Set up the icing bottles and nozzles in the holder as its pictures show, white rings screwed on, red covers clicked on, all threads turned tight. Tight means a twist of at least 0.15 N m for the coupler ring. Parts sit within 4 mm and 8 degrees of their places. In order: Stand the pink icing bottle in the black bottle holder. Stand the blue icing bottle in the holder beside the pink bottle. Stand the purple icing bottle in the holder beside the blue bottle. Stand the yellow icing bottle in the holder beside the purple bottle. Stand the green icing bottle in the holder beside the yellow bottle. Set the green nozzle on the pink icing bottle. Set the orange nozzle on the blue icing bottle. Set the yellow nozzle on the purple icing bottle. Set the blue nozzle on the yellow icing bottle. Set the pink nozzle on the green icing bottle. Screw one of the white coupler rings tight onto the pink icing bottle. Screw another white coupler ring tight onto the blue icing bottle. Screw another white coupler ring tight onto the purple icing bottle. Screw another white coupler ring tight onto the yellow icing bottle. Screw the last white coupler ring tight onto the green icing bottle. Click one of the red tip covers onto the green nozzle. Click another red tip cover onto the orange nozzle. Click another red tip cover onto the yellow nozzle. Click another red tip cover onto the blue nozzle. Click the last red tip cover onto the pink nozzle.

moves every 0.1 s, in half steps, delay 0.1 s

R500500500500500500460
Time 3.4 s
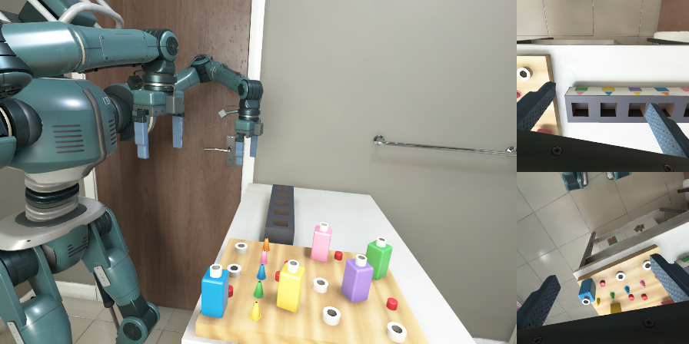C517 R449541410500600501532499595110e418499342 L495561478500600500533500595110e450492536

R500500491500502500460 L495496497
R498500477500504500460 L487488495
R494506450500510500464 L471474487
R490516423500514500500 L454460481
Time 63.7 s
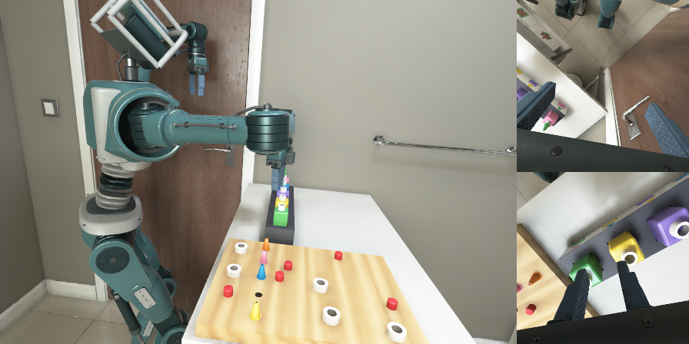C517 R520581466500600502542498591035e503525388 L443516537500600500455500589110e383471582

R477526387
R478532390
R480544398
R484560409
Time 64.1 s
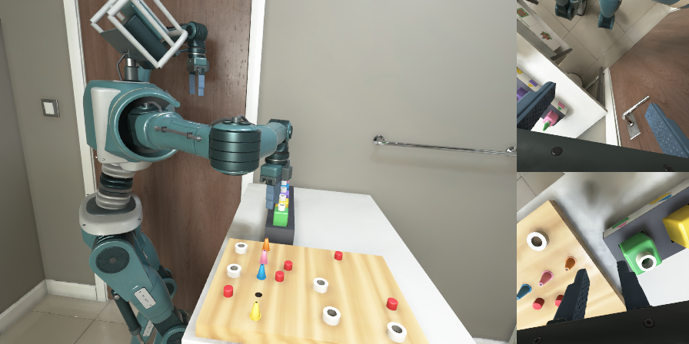C517 R516587442500600502542498591035e486530369 L443516537500600500455500589110e383471582

R487564433
R491554464
R497534487
R502516496
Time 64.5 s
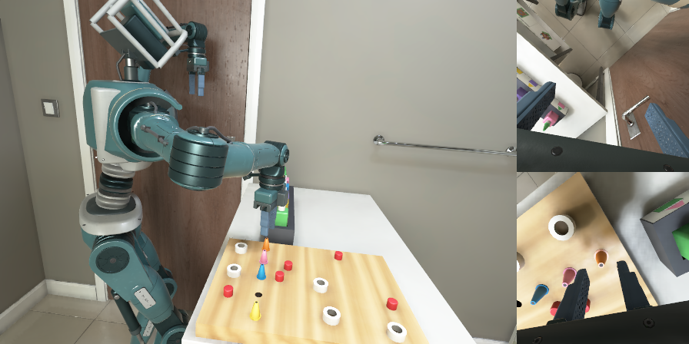C517 R514598431500600502542498591035e479532364 L442516537500600500455500589110e383471582

R500504500
hold
hold
R501520503
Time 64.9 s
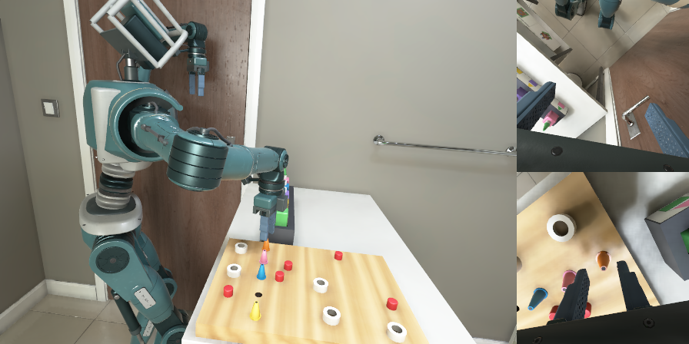C517 R514600430500600502542499591035e479532364 L443516537500600500455500589110e383471582

R500540504
R499546502
R500538500
R500522500
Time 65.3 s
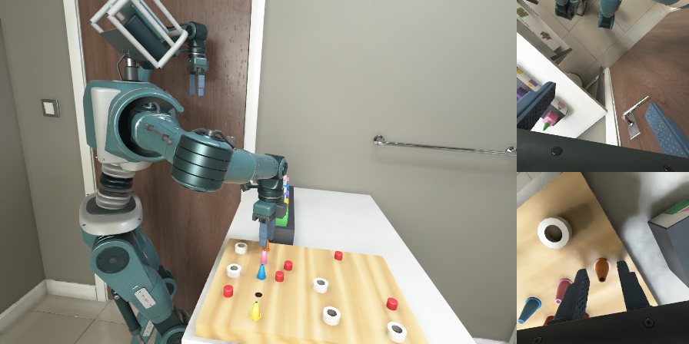C517 R514608431500600501542499591035e481533365 L443516537500600500455500589110e383471582

hold
hold
R500500500500500500475
hold
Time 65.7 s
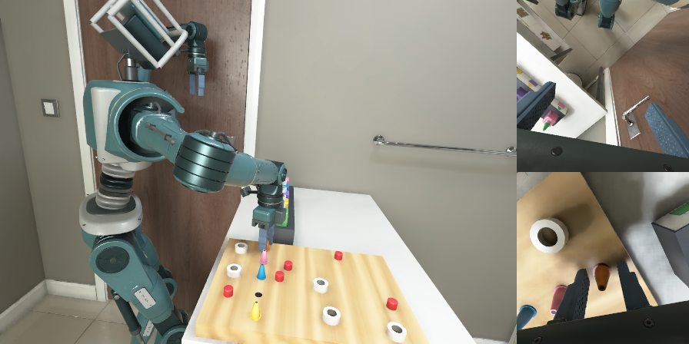C517 R514610431500600502542499591035e481533365 L443516537500600500455500589110e383471582

hold
hold
hold
hold
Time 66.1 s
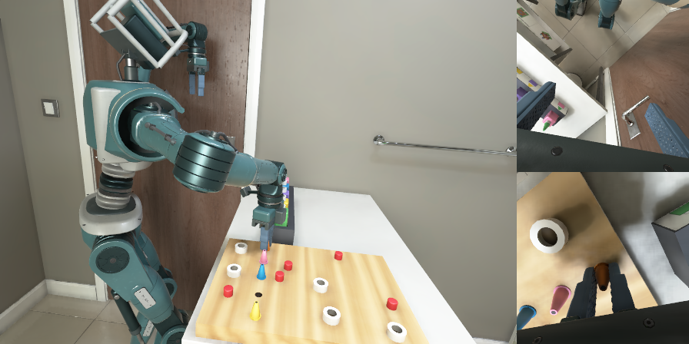C517 R514610431500600502542499591016e481533366 L443516537500600500455500589110e383471582

hold
R500498500500500500493
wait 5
R500490500
R500476500
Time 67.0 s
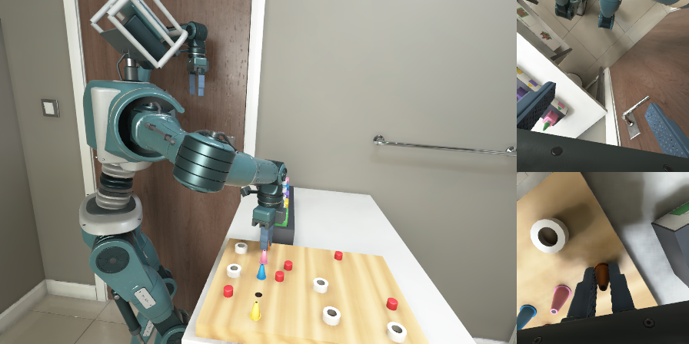C517 R514609431500600502542499591016e481533365 L443516537500600500455500589110e383471582

R501456503
R502438510
R507422530
R511416553e541482530 Le500500500
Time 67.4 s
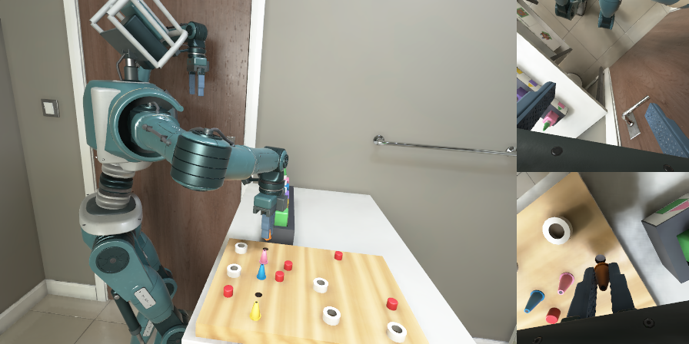C517 R514596433500600502542498591016e481531365 L442516537500600500455500589110e383471582

R517426576e564474551
R521444591
R521464603
R523478608
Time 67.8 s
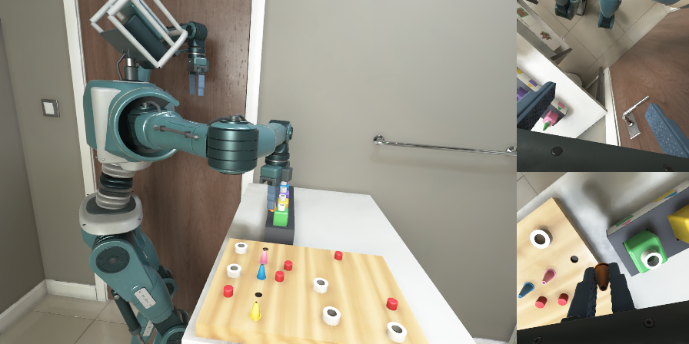C517 R517585449500600501542499591016e492527374 L443516537500600500455500589110e383471582

R522486610
R522490610
R522490610e548480603
R524490611
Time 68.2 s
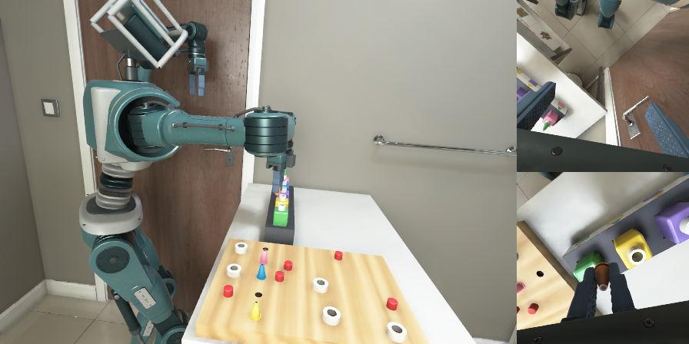C517 R522581472499600501542500591016e506524395 L443516537500600500455500589110e383471582

R524490611
R523492608
R523492608
R523496608
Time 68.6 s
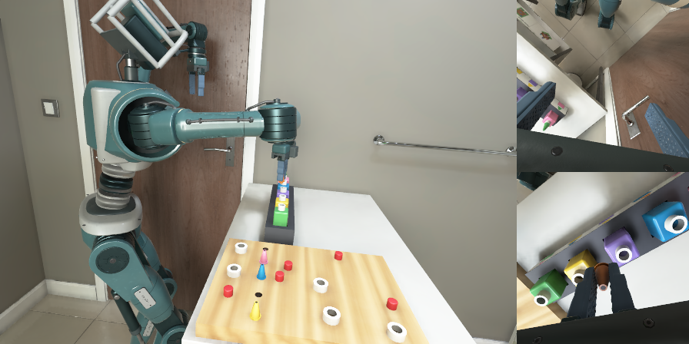C517 R527579498499600501542500591016e514521424 L443516537500600500455500589110e383471582

R522506606
R520518596
R515526566
R509530536
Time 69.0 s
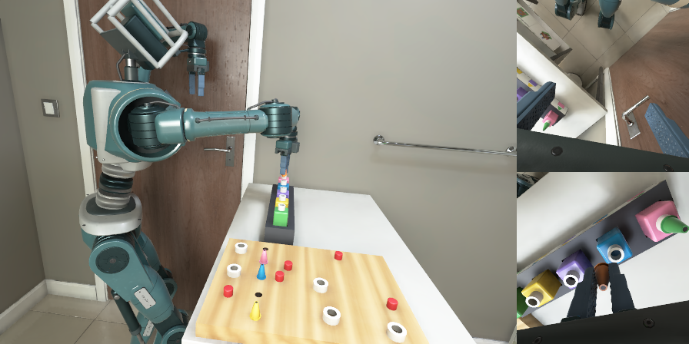C517 R531581516499600501542500591016e514523441 L443516538500600500455500589110e383471582

R505520512
hold
hold
hold
R500508500
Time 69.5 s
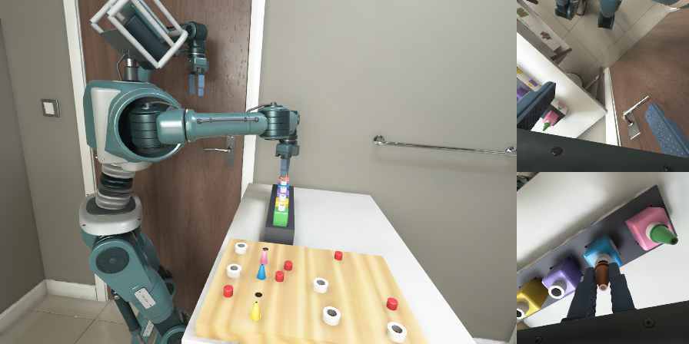C517 R531584519500600501542499591016e513525446 L443516537500600500455500589110e383471582

R500516500
R500520500
R500516500
R500510500
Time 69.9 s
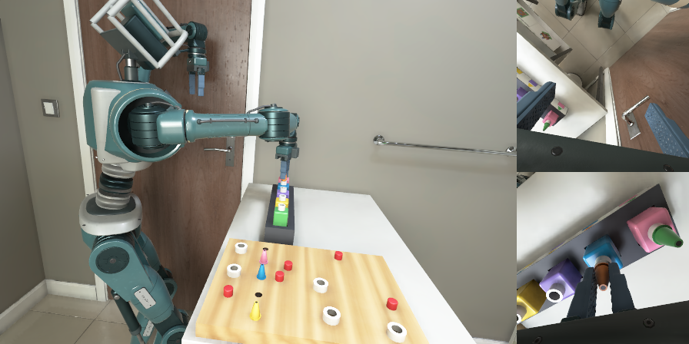C517 R532587519500600501542499591016e513526446 L443516537500600500455500589110e383471582

R500504500
hold
hold
R500502500500500500514
hold
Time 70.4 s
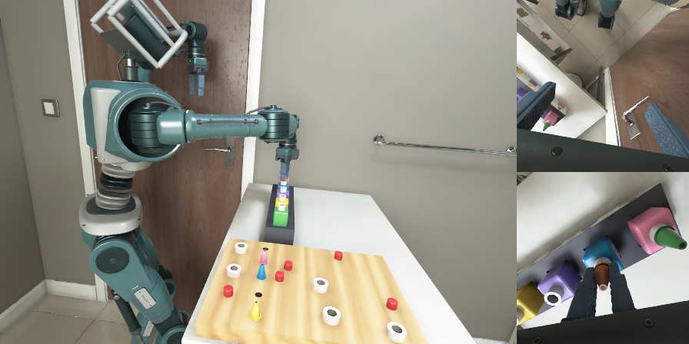C517 R532588519500600501542499591016e513527446 L442516537500600500455500589110e383471582

hold
hold
R500490500
R500474500
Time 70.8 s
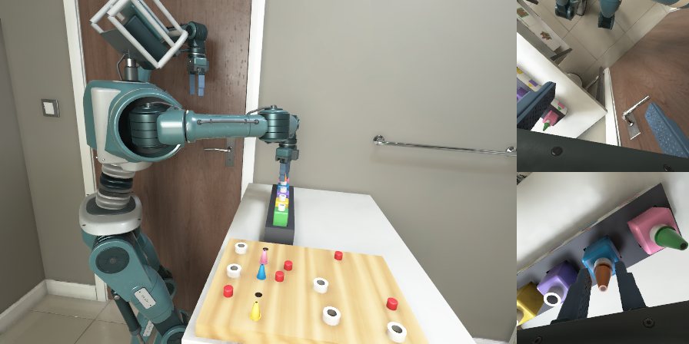C517 R532588519500600501542499591030e513527446 L443516537500600500455500589110e383471582

R500450491
R497426476
R492426446
R485450416
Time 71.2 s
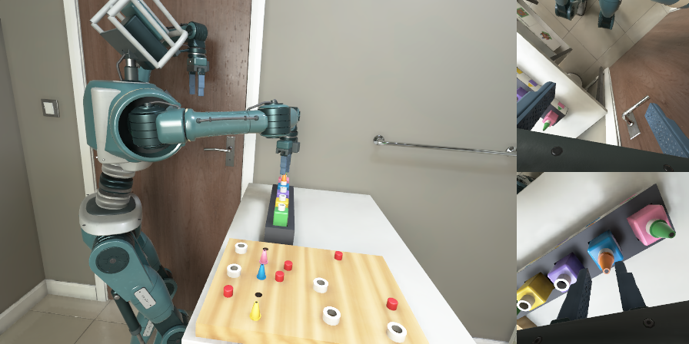C517 R531579517500600501542499591030e513522443 L443516538500600500455500589110e383471582

R485480393500500500505e502482391
R484502386
R482514385
R480520386
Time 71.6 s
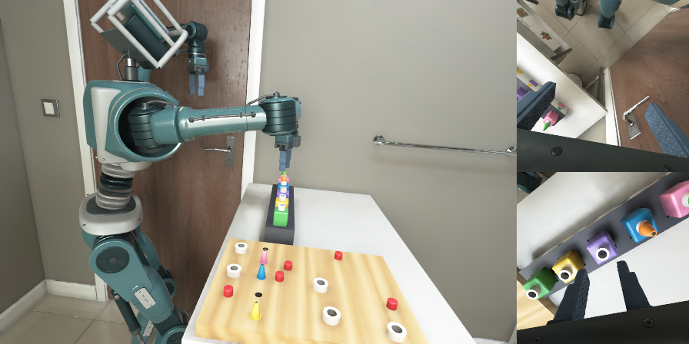C517 R528573494500600502542498591035e513519416 L443516537500600500455500589110e383471582

R481522384
R481524384
R481524387
R481524387
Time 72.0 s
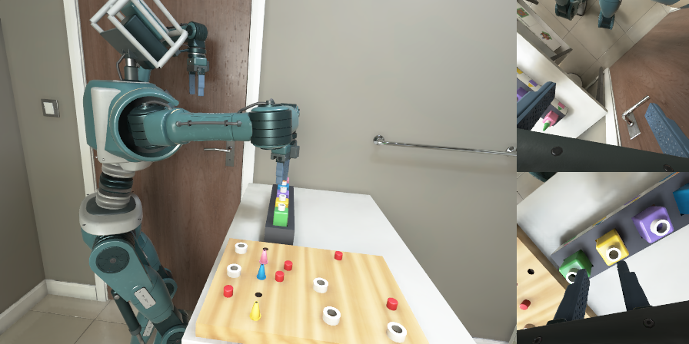C517 R524577473500600502542498591035e508522398 L443516537500600500455500589110e383471582

R481522387
R481522384
R480522386
R481522387
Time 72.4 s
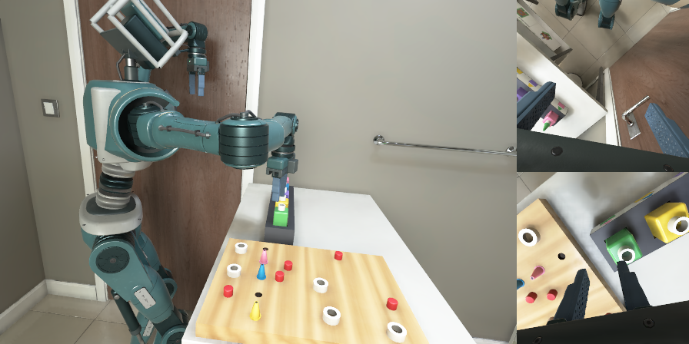C517 R520582446500600502542498591035e490528372 L443516537500600500455500589110e383471582

R481522387
R481522387
R480522386e398520450
R480520386e399524460
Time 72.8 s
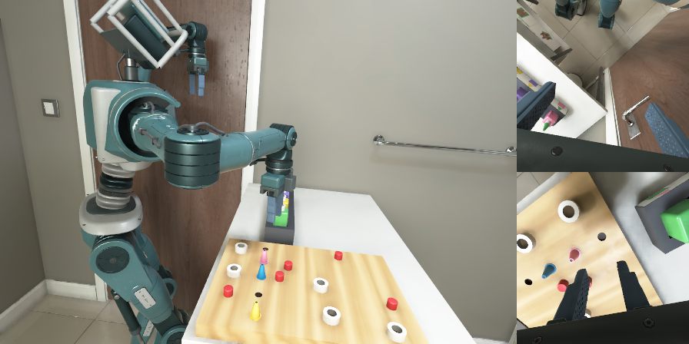C517 R516587422501600502542498591035e469532359 L443516537500600500455500589110e383471582

R481520387
R480522386497502501500
R480524386
R481522387e418514489
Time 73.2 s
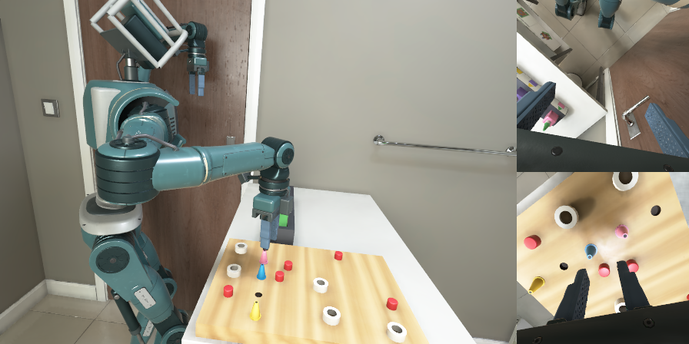C517 R513591401501600502542498591035e453535354 L443516537500600500455500589110e383471582

R481524389
R481528393
R485530411
R490528441
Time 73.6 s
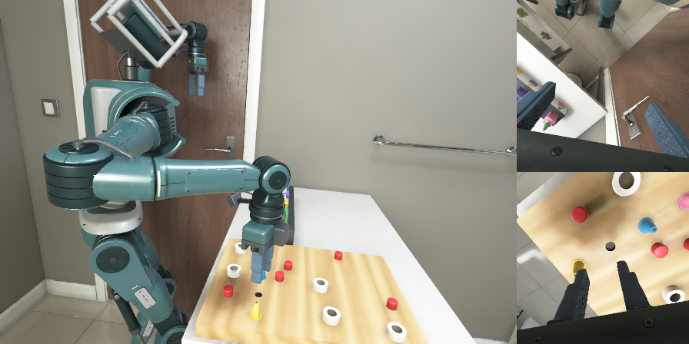C517 R509597375501600502543498590035e435537352 L442516537500600500455500589110e383471582

R496520469
hold
hold
hold
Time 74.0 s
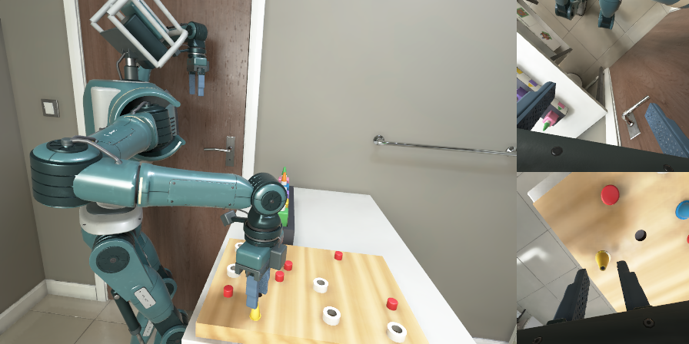C517 R508600369501600501543498590035e434536352 L443516537500600500455500589110e383471582

R499520502e500506500
R499540502502498501500e504508500
R499546502e504508500
R500538500500500500500
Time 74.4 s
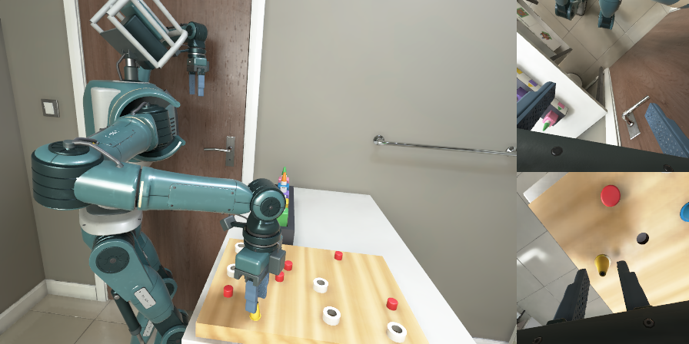C517 R508605369501600502542498591035e435537352 L442516537500600500455500589110e383471582

R500524500
hold
hold
R500498500500500500475
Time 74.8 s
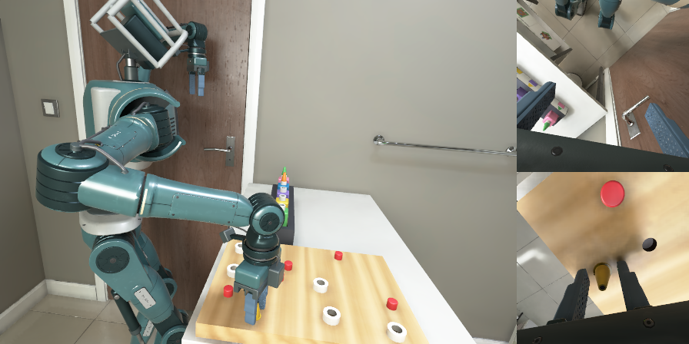C517 R508610369501600502542498591035e436538352 L443516537500600500455500589110e383471582

hold
hold
hold
hold
